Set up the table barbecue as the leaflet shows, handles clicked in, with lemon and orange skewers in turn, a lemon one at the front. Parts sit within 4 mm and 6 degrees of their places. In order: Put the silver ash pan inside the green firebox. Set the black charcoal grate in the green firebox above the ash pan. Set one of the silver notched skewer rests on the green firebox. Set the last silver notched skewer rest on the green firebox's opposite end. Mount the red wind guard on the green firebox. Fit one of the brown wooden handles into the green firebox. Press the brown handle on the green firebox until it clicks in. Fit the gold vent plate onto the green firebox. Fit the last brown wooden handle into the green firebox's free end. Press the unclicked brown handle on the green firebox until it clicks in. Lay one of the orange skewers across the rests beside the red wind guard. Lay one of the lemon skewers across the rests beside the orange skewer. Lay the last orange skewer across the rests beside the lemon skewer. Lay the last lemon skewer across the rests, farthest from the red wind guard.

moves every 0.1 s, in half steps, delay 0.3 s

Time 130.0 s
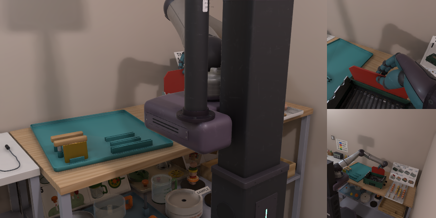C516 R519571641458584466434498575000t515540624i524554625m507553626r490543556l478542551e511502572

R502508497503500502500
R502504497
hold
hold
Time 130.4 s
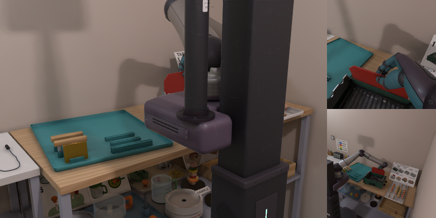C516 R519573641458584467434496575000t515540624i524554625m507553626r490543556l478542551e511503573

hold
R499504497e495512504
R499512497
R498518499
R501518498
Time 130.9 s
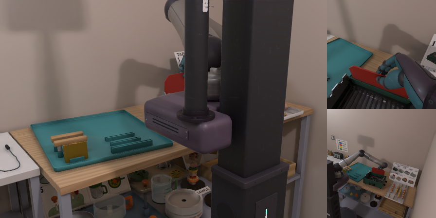C516 R519574640457585468434495575000t515540624i524554625m507553626r490543556l478542551e511504573

R501512498
hold
hold
R499500497t502513495i499495498m499491495
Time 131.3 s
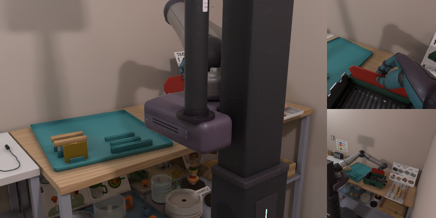C516 R519577641457585468434495575000t515540624i524554625m507553626r490543556l478542551e511506574

Rt501504499i500498500m500497499
Rt500499500i500501500m500501500
Rt500497500i500503500m500503500
Rt500496500i500505500m500505500
Rt499491499i500510500m500512499r500498504l501498503
Rt499493499i500506500m499508499r500499503l500499503
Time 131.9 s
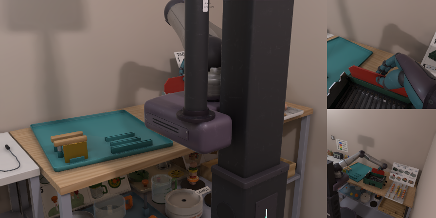C516 R519578641457585468434495575001t516538625i524554625m507554626r490543556l478542551e511506574

Rt500496500r500498507l501498505
Rr500499504l500499503
hold
Rt500501500r500500502l500500502
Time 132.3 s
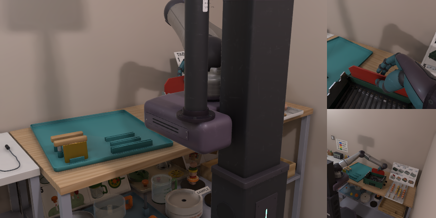C516 R519578641457585468434495575018t515531624i524563625m507564625r490542558l478540553e511507574

hold
Rr500500502
Rr500500503l501500502
hold
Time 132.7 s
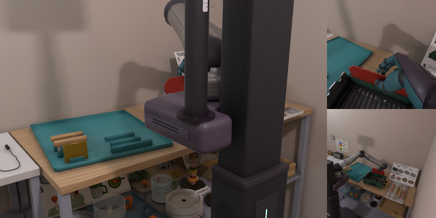C516 R519578641457585468434495575019t515530624i524563625m506564625r490541563l478539557e511506574

Rr500500503
R499492497r500499503
R500480496
R504458486500500500500
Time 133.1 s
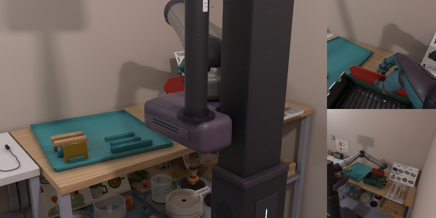C516 R519578641457585468434495575018t515530624i524563625m506564625r490541565l479539559e511506574

R511436467501500498500r500500499
R495434443501500494500t500493500i500507500m500506500e459440463
R458454426502502489500e423438446
R420478416500502484500t500495500e394444431
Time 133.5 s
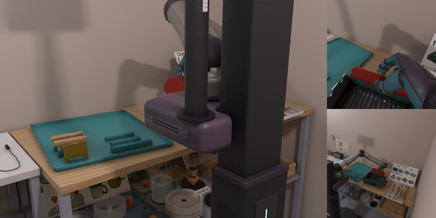C516 R520574640457585468434495575018t515530624i524563625m506564625r490540568l479539560e511504573

R399496416501502482500e388448418
R396502416501500482500e391454410
R396506416503502483500e399460404
R398508417503502483500e408464397
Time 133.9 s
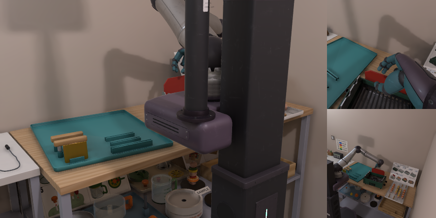C516 R512567628463588470435499576031t515524624i524570625m506570625r490540567l479539560e499494565

R398512417502504485500e415470393
R399514416504504486500e425474389
R401518417505506489500e431478386
R401518417506506490500e440480382
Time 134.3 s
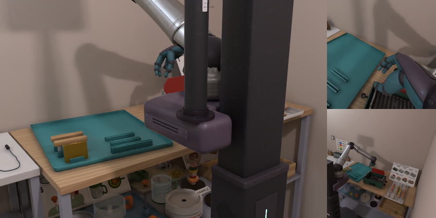C516 R494568613472592472436504577031t515524624i524570625m506570625r490540567l479539560e481486548

R404520416505506491500e449486380
R404522416507506492500e457490378
R405524414507506492500e465494376
R405524414507508492500e472496376
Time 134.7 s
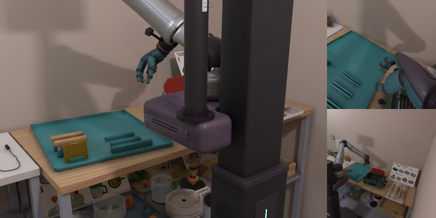C516 R476571599477594476440506580031t515524624i524570625m506570625r490540567l479539560e468481528

R406526415509508494500e477502376
R408526416510508495500e483508377
R408528416509508496500e489514379
R409530415511508497500
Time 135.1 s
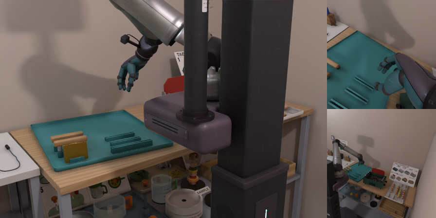C516 R457576583481596481444505583031t515524624i524570625m506570625r490540567l479539560e461480501

R410532413510508499500
R411534411512508500500
R413534412513510501500
R413538412515510502500
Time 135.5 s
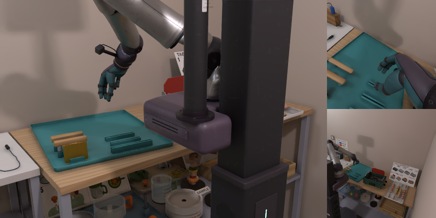C516 R442581570483598487448502585031t515524624i524570625m506570625r490540567l479539560e459482485

R415542413515510502500
R424554424514508504500
R440570438511506502500
R460576457508504502500
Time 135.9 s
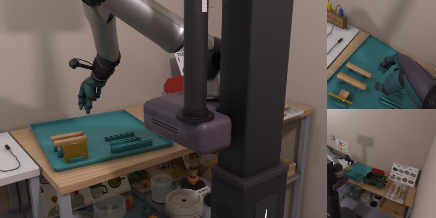C516 R426588555482598496453495588031t515524624i524570625m506570625r490540567l479539560e461486466

R480564479
R494542491
hold
hold
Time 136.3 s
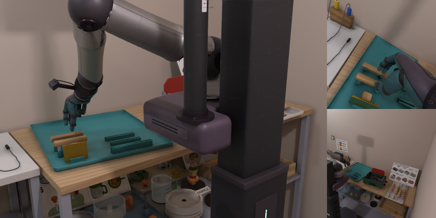C516 R415601545481598503456488589031t515524624i524570625m506570625r490540567l479539560e459503450

hold
R502498501
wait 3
R505500503
hold
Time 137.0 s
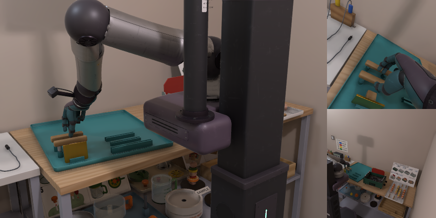C516 R415604544480598503456488589031t515524624i524570625m506570625r490540567l479539560e458507449

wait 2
R503512502498500499500
R503528502
R502540501
R503542499
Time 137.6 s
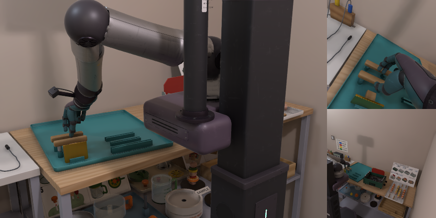C516 R415604545480598503456488589031t515524624i524570625m506570625r490540567l479539560e458508450

R503528499
hold
hold
Rt500506500i500496500m500496500
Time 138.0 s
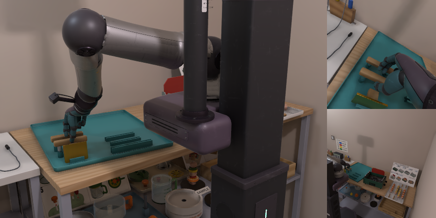C516 R415610545481598503456489589031t515524624i524570625m506570625r490540567l479539560e456513449

hold
Rt500505500i500496500
Rt500504500i500496500m500496500
Rt500504500i500496500m500496500
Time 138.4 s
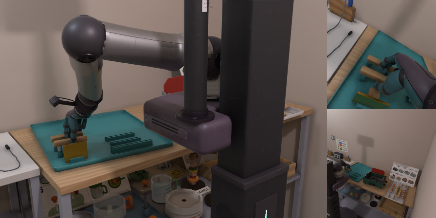C516 R415611545481598503456489589029t515525624i524569625m506569625r490540567l479539560e456516449

Rt500499500i499495500m500496500
Rt500502499i499499500m501500500r500501499
Rt501508498i499499499m500499499r500501498l500500499
Rt501513497i500498499m500498499r500500497l500500497
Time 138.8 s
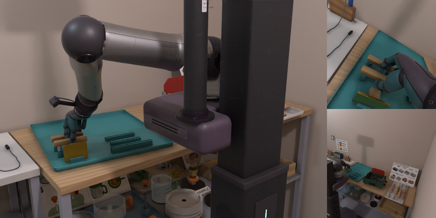C516 R415611545481598503456489589019t515530625i524564625m506564625r490540567l479539560e456516449

Rt501511497m500496498r500500497
Ri499495498m500495498r500500497l501500497
Rr500500497
Ri499495499r500500497l501501498
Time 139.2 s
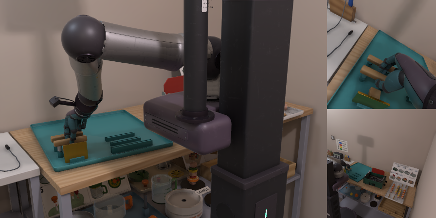C516 R415611545481598503456489589017t515532624i524564625m506564625r490540565l479539558e456516449

Rr500500497l500500498
hold
Rr500501497l500500498
hold
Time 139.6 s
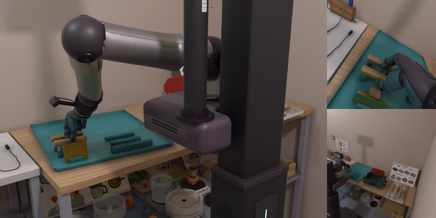C516 R415612545481598503456489589017t515532624i523563625m507564625r490540561l479540555e456516449

hold
R502486501r500501498l500501499
R502468504
R502436508
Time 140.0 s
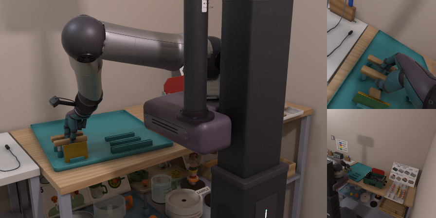C516 R415611545481598503456489589017t515532624i523563625m507564625r490541558l479540553e456516449

R510412515500504500500r499501499l500501499
R534412530502516501500
R561430542502530501500
R582458550502540501500
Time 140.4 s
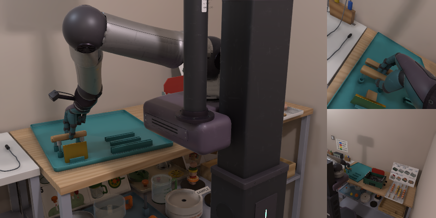C516 R415605546481598503456489589017t515532624i523563625m507563625r490542556l478541552e456511450

R589476554504544500500
R593486554504544500500
R594490552504546500500
R597490552503546499500
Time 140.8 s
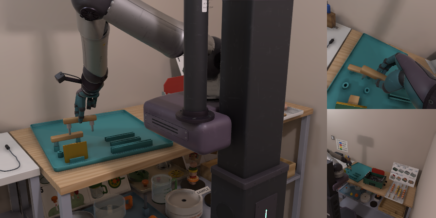C516 R425594553481598507473488596017t515532624i523563625m507563625r490542556l478542551e461494456

R596490551503546499500
R597488552503546499500
R597488549504546498500e502470555
R597490549504546498500e499476556
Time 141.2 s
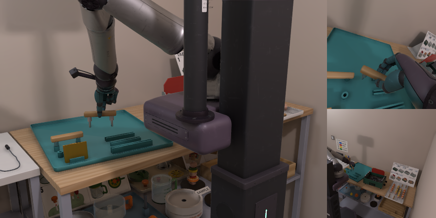C516 R442592563484598514500486599017t515532624i523563625m507563625r490542556l478542551e461488462

R598490547504546498500e500478558
R599490548504544498500
R598488550504544498500
R599488548504546498500
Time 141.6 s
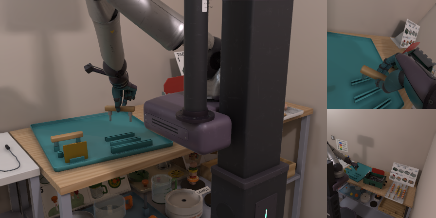C516 R458590572490597520528483595017t515532624i523563625m507563625r490542556l478542551e461483471

R598488547503546499500
R599488546503546499500e503490572
R600490547504544498500e501496571
R600496544504540498500e499504572
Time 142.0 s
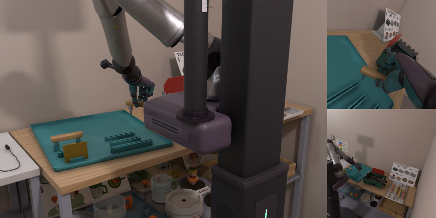C516 R476588581497597524552481583017t515532624i523563625m507563625r490542556l478542551e461479483

R596504542502534497500e502504578
R578512533501522498500e497512566
R557516523
R530512509500504500500
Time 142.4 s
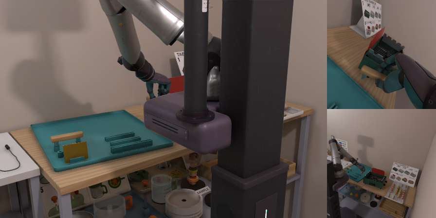C516 R493587589504597526572479566017t515532624i523563625m507563625r490542556l478542551e462478496

hold
hold
hold
R504500500
